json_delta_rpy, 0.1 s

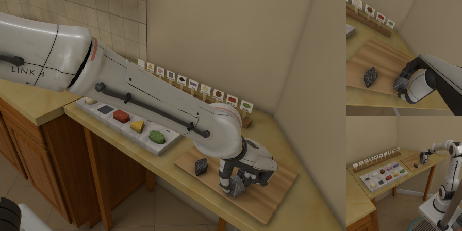R 554 -271 42, 0 0 -100, 94 -35 0, 36, tips 20 37 176, 34 94 178, 9 95 178, -14 58 82, -30 59 74. Base. Camera 56 -392 604, 67 46 -58, 59 -81 4

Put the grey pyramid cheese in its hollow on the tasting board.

{"arm": {"position": {"x": -0.5, "y": 0.3, "z": 4.9}, "grip": 0.16, "ring": {"ring_x": 0.0, "ring_y": 1.5, "ring_z": -0.9}}}
